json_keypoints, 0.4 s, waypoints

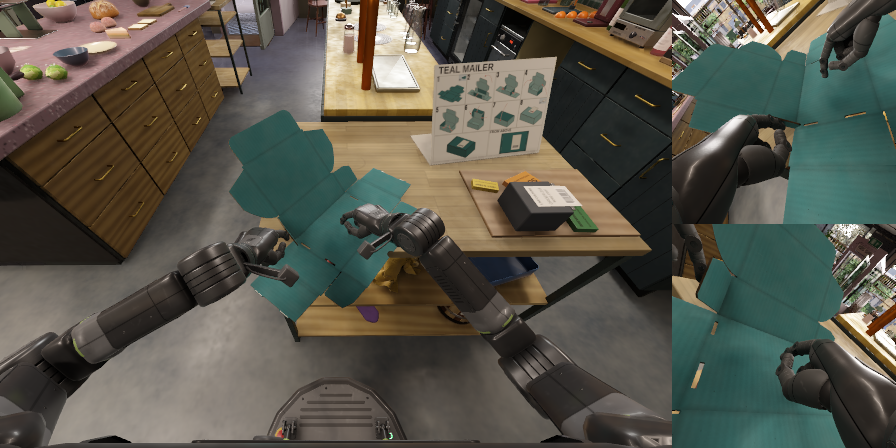R 488 -54 865, 18 19 -97, 84 49 25, 0, tips 33 78 94, 27 99 125, 5 40 64, -10 37 58, -22 37 54. L 386 141 902, 14 -2 -99, -98 14 -14, 0, tips 32 -78 95, 29 -110 121, 6 -40 64, -9 -38 59, -22 -38 55. Base. Head 0 49. Camera 82 1 1399, 64 0 -77, 0 -100 0
{"right": {"points": [466.3, -76.5, 980.7, 479.3, -59.0, 862.2, 496.1, -49.2, 867.2], "thumb": [32.9, 77.6, 94.3], "index": [27.1, 99.1, 124.9], "middle": [5.5, 40.3, 64.0], "ring": [-9.7, 37.4, 58.4], "little": [-22.0, 37.1, 54.4]}, "left": {"points": [368.7, 143.4, 1020.7, 376.1, 142.4, 900.5, 395.7, 139.6, 903.4], "thumb": [32.4, -77.8, 94.5], "index": [28.9, -110.2, 121.3], "middle": [5.5, -40.2, 64.2], "ring": [-9.5, -37.8, 59.1], "little": [-22.1, -37.8, 54.8]}, "base": [0.0, 0.0, 0.000], "head": [0.000, 0.850]}

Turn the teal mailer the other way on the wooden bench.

{"right": {"points": [535.7, -118.2, 987.3, 548.2, -101.2, 868.7, 565.0, -91.4, 873.6], "index": [28.4, 109.0, 121.4], "middle": [5.5, 40.3, 63.9], "ring": [-9.8, 38.2, 58.8], "little": [-21.8, 37.1, 54.3]}, "left": {"points": [346.5, 158.5, 988.6, 365.6, 149.5, 870.0, 384.8, 146.7, 875.0], "thumb": [32.4, -77.7, 94.5], "index": [28.8, -110.7, 120.9], "middle": [5.6, -40.2, 64.1], "ring": [-9.5, -37.8, 59.0], "little": [-22.0, -37.9, 54.9]}, "base": [-0.1, -0.2, 0.000], "head": [0.002, 0.849]}
